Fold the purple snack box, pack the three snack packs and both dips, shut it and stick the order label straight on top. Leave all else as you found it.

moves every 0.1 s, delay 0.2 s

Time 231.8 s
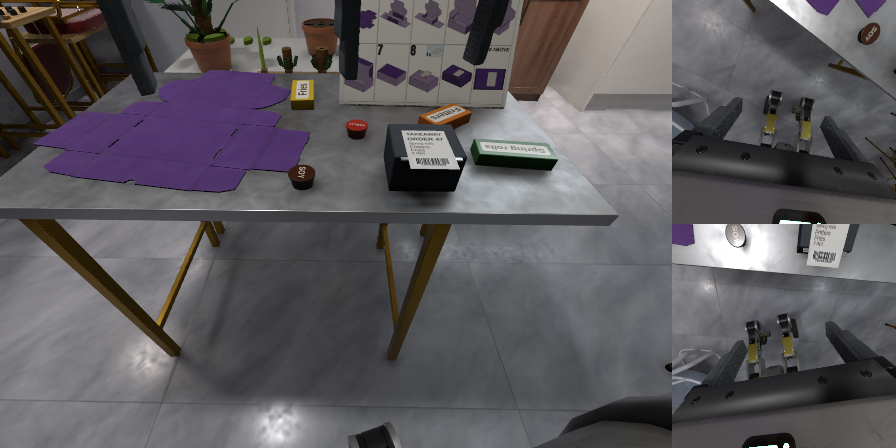C548 R515527321500600500596500529110e579505312 L447528305500600500596500529110e396504265

hold
R500498500 L500498500
R500491500e500491500 L500491500e500491500
R500483500e500482500 L500483500e500482500
R500476500e500477500 L500476500e500477500
R500473500e499476500 L500473500e502476500
R500474500e499477500 L500474500e502477500
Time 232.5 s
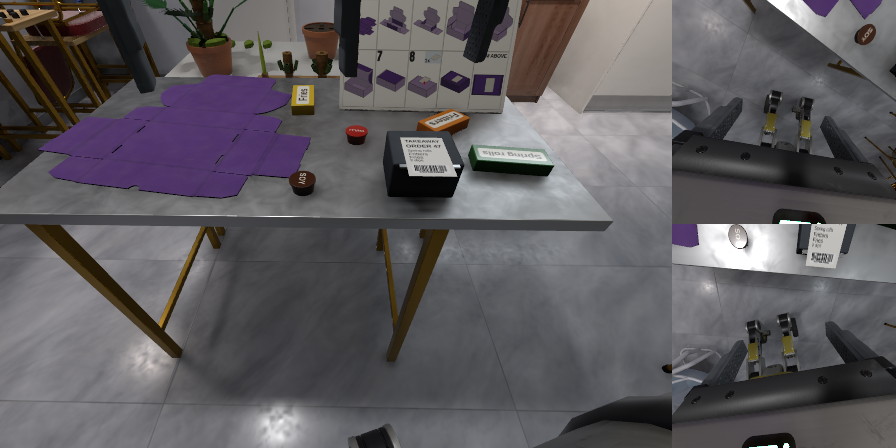C548 R515527321500600500596500529110e579505312 L447527305500600500596500529110e396503265

R500478500e500479500 L500478500e500479500
R500480500e500480500 L500480500e500479500
R500481500e501480500 L500481500e500480500
R500484500e502482500 L500484500e499482500
R500491500e502487501 L500491500e498487500
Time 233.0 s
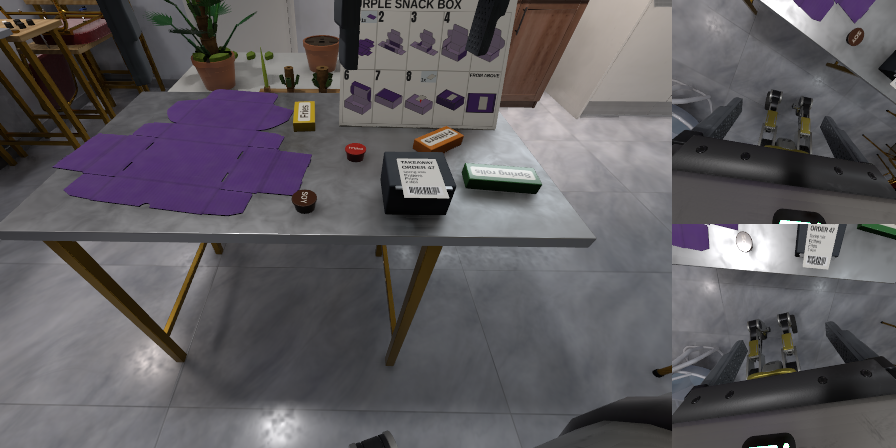C548 R515525321500600500596500529110e579504312 L447526306500600500596500529110e397503265

hold
hold
hold
hold
hold
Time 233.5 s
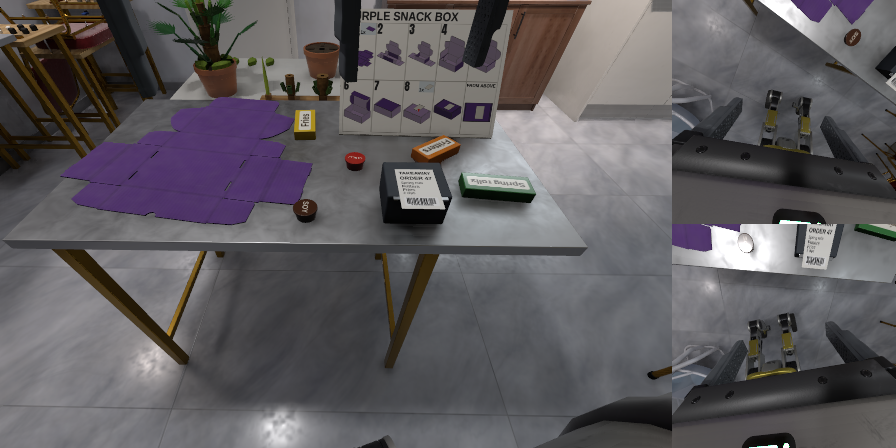C548 R516528321500600500596500529110e579505312 L447528305500600500596500529110e396504265

B500500502
B502500507
B504500515
B506500523
R499500500 L499500500 B508500531
B509500538
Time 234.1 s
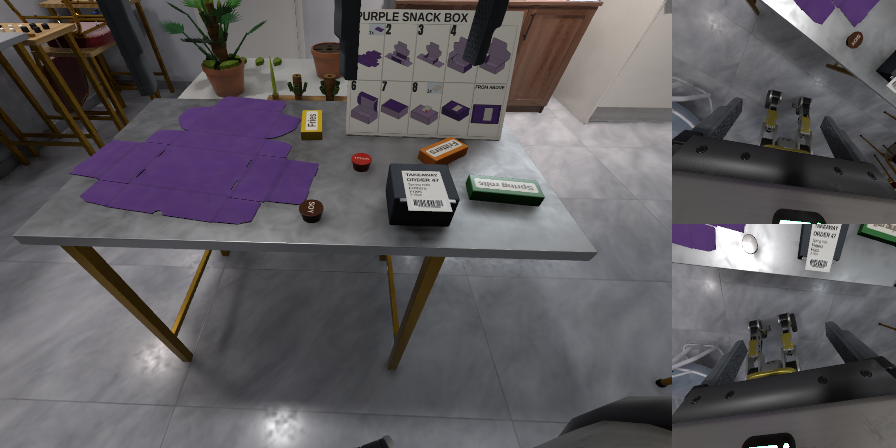C547 R515527321500600500596500529110e579505312 L447528305500600500596500529110e396504265

B511501545
B513501552
B514501558
R499500501 L499500500 B515501563
B516501568
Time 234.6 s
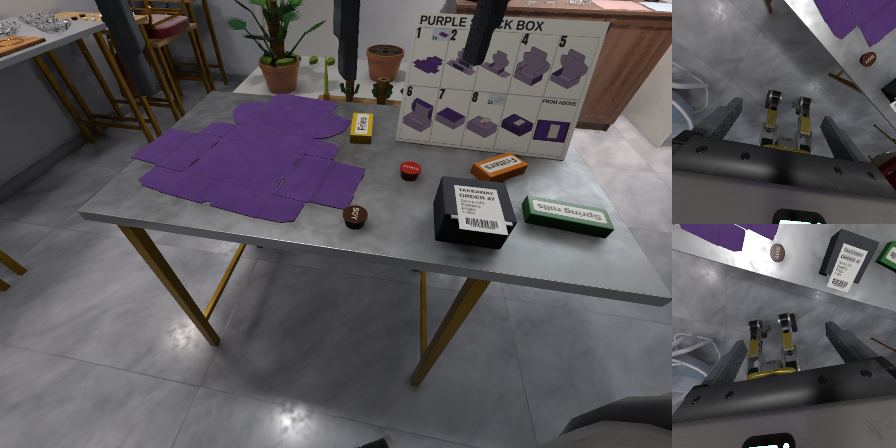C548 R515527320500600500596500529110e581505310 L447528305500600500596500529110e397504266

B518501572
B519501576
B520501580
B520501582
B520502584
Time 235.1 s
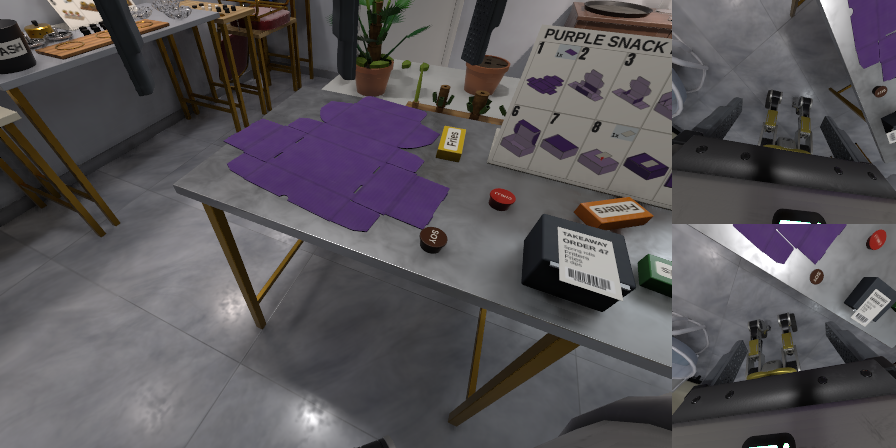C548 R515527321500600500596500529110e579505312 L447528305500600500596500529110e396504264

B521502585
B521502586
B521502585
B521502584
B520501583
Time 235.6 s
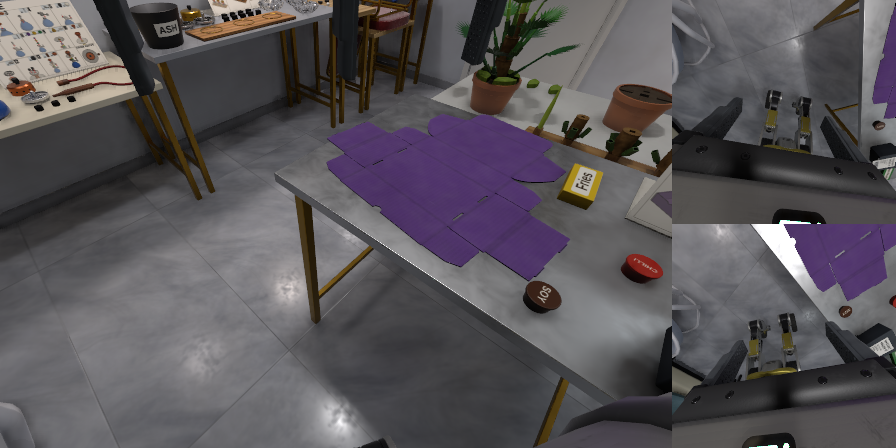C548 R515527321500600500596500529110e582505309 L447528305500600500596500529110e398504267

B519501580
B519501577
B518501573
B517501569
B515501564
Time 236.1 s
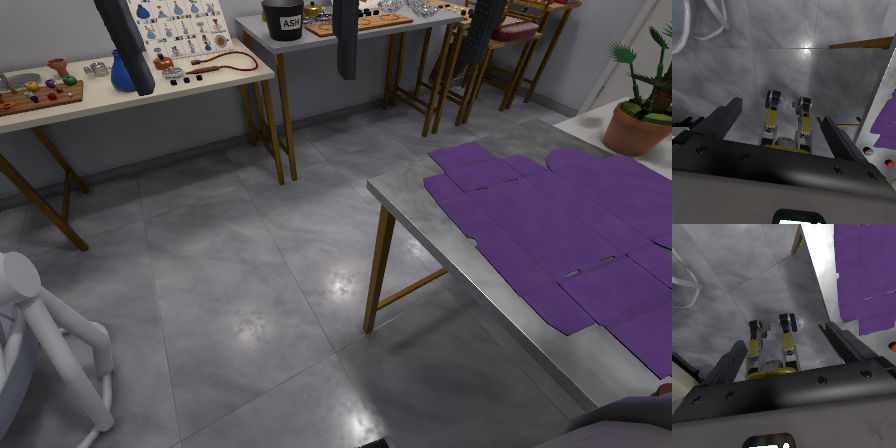C548 R515527321500600500596500529110e582505309 L447528305500600500596500529110e397504266

B514501558
B513501552
B512501546
B510500539
L501500500 B508500532
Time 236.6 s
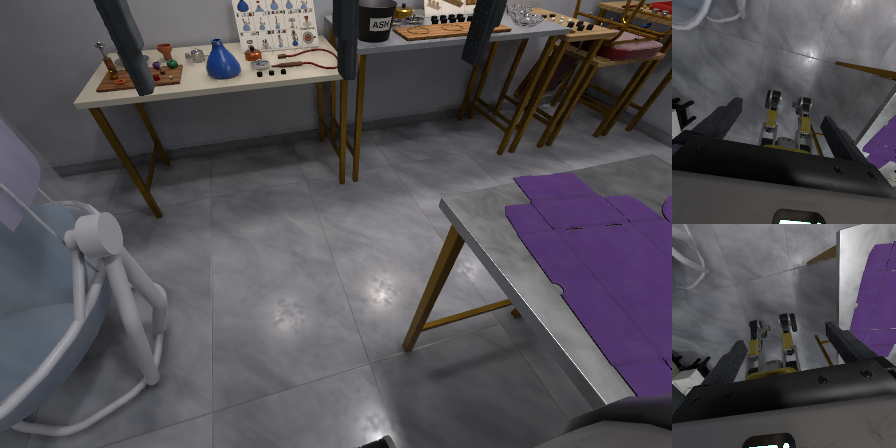C548 R515527321500600500596500529110e581505310 L447528305500600500596500529110e397504266

R501500499 B506500524
B504500517
R501500500 B502500509
L501500500 B502500500
B507500489
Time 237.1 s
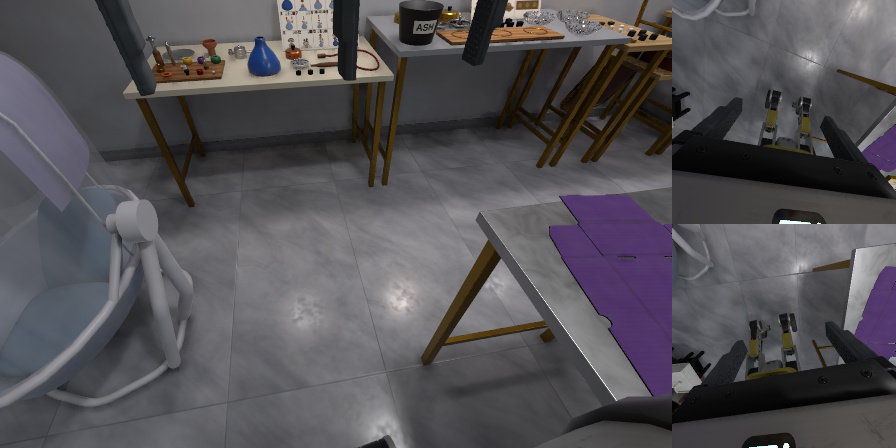C548 R515527320500600500596500529110e579505312 L447528305500600500596500529110e396504265

B516500477
B526499465
R501501502 B535498454
L501500502 B542498444
B547498436
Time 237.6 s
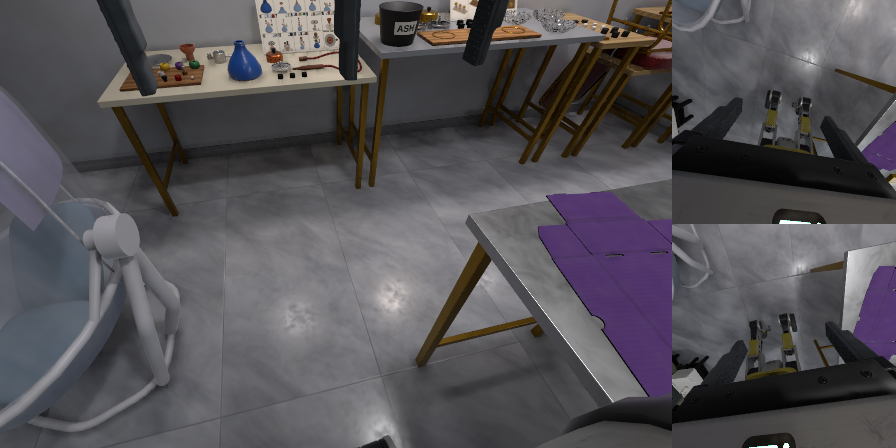C547 R515527321500600500596500529110e579505313 L447528305500600500596500529110e396504265

R500500500 B551497429
B555496424
B557496421
B557496421
B556496422
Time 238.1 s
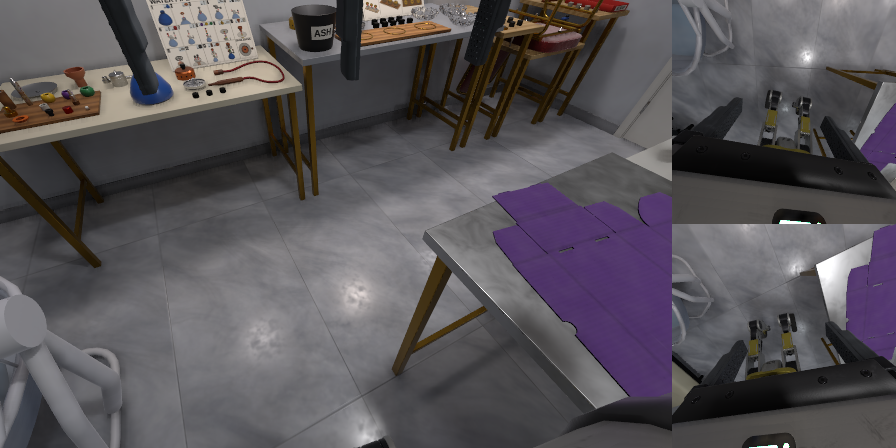C547 R516527320500600500596500529110e578505311 L447528306500600500596500529110e396504259

B554496425
L501500500 B551496430
B546497437
B539498446
B532499456
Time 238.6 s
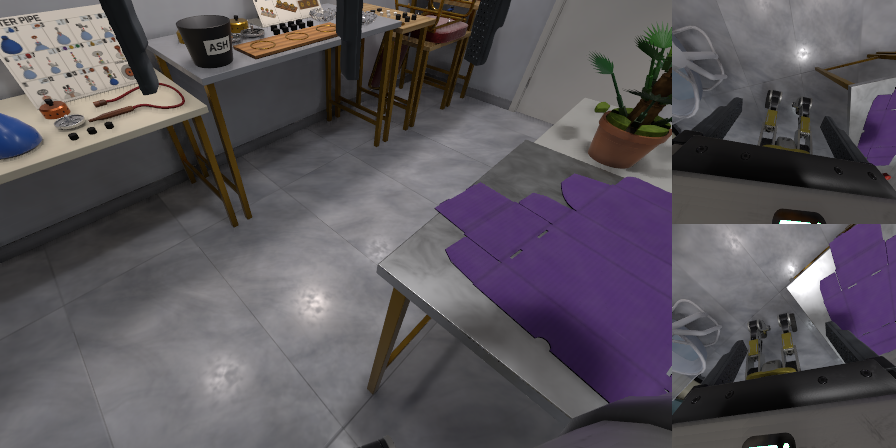C548 R516527320500600500596500529110e578505311 L447528306500600500596500529110e396504260

B524499467
B515499478
L499500498 B507500490
R499499499 B501500493
B499500488
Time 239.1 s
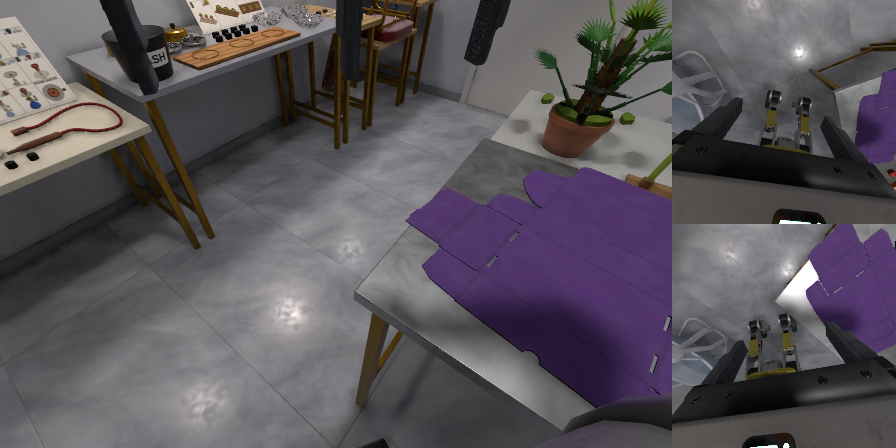C548 R516527320500600500596500529110e580505312 L448528306500600500596500529110e397504265

B498500477
R502501500 B498500466
B498500456
L501499500 B498501448
B498501440
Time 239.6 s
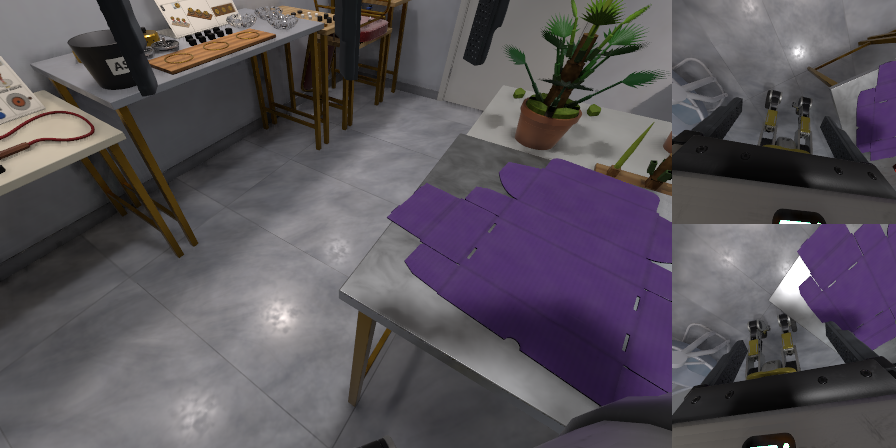C548 R516527320500600500596500529110e578505314 L447528305500600500596500529110e396504263

B497500433
R501500500 B496500428
L501500500 B496500424
B496500420
B496500418
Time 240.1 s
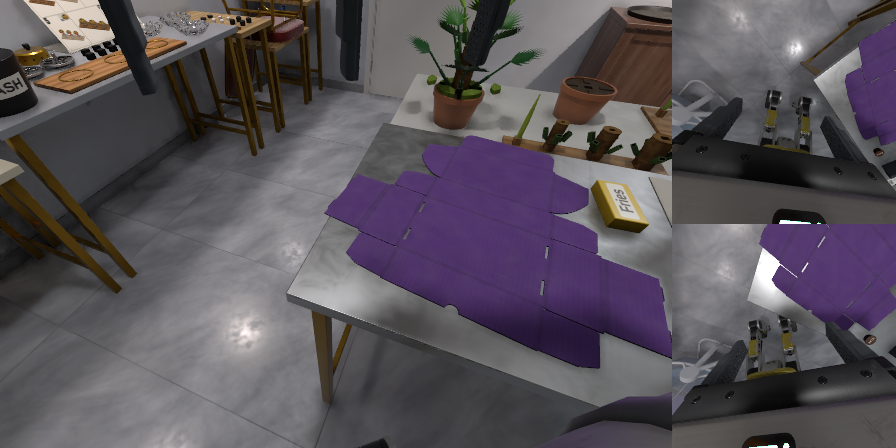C548 R516527320500600500596500529110e577505314 L447528305500600500596500529110e395504262

B496501418
B496501420
L500500500 B496500422
B496500425
B496500430
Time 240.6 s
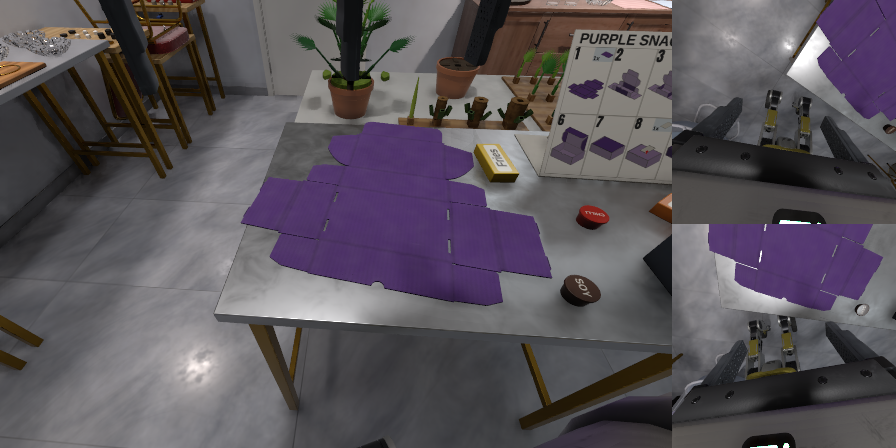C548 R516527320500600500596500529110e577505315 L447528306500600500596500529110e395504262

B497500436
B497500444
L499500500 B497500452
B498500461
R499499500 B499500470
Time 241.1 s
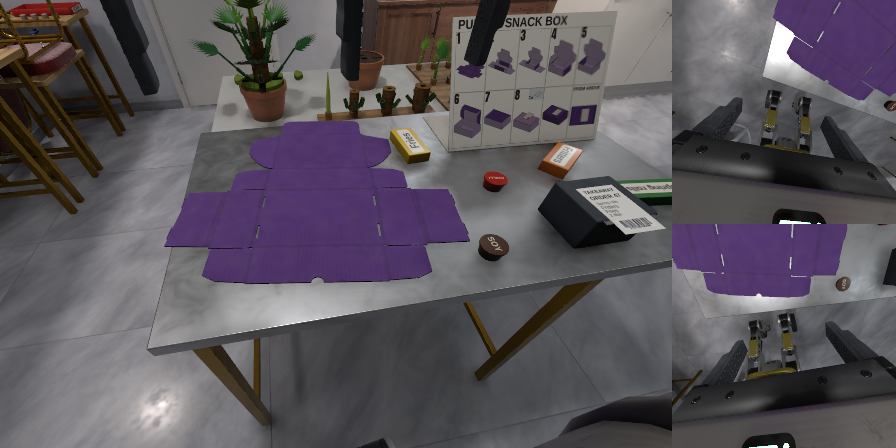C548 R516527320500600500596500529110e578505314 L448528306500600500596500529110e396504263

B499500481
R499500500 B499500491
R499500499 L499500499
hold
hold
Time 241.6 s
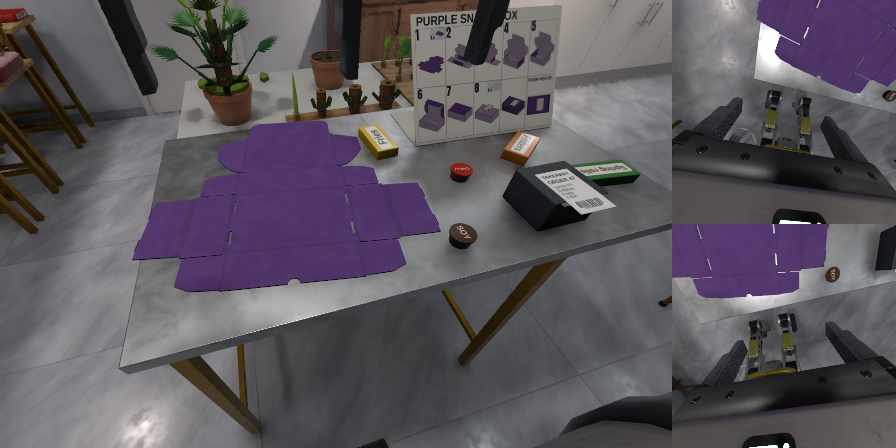C548 R516527321500600500596500529110e579505312 L447528306500600500596500529110e396504265

hold
hold
R504520505500502501488e513503495 L495520506500502499488e493502494
R508541510500504502476e524506491 L490541513500504498476e487505489
R511551513499504502500e525514492 L487550516500504498500e485514492
R511550512499504502488 L487549515501504498488e487521497
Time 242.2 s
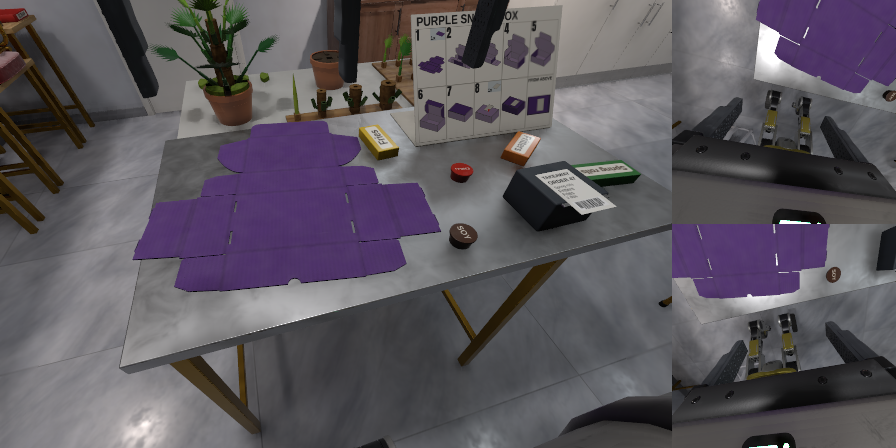C547 R516530321500600500596500528110e581506312 L447531306501600500596499528099e395504264

R510550512500504502500 L487549515501504498500
R510549512500504503488 L487549515501504498488
R510549513500504502500 L487549515501504498500
R510549513500504502490 L487549515501504498490
R509550512500504502500 L488549515500504498500
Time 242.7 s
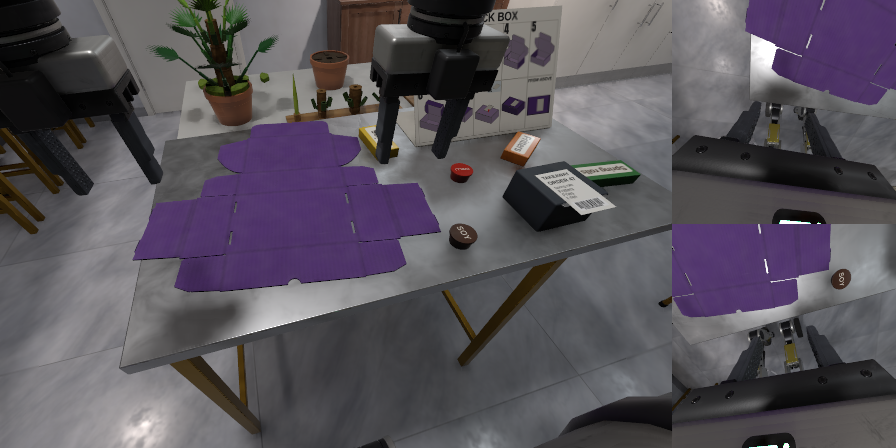C548 R521555327496600499598504521062e592516309 L440555314504600501598496522062e389515262

R509550511500504502495 L489549514500504498494
R507550510500503502500e506516497 L492550513501503499500e500521503
R504550510500502501500 L494550511501502499500e501520503
R502550509500502501500 L496551510e503521506
R500547508 L498548509
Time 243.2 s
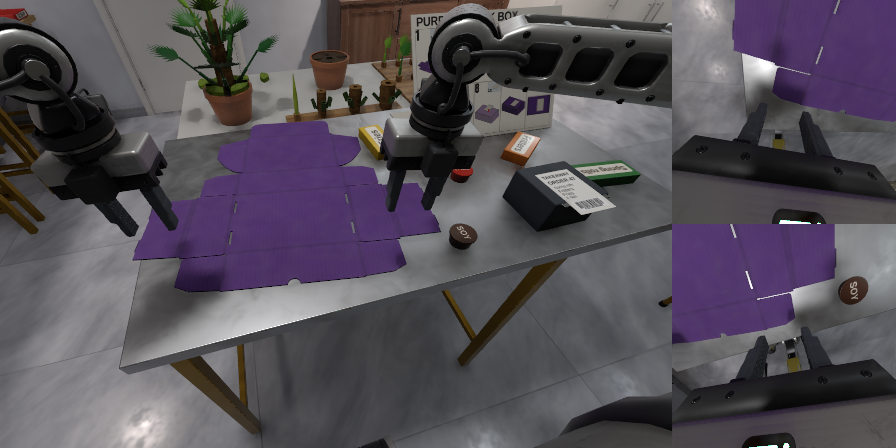C548 R526584334492600499599508514047e597528307 L434584322508600501599492514046e387528263

R500530504 L499530505
R500510501500500500503 L500510501501501500503
R500500500
R500499500500500500495 L500499500500500500496
hold
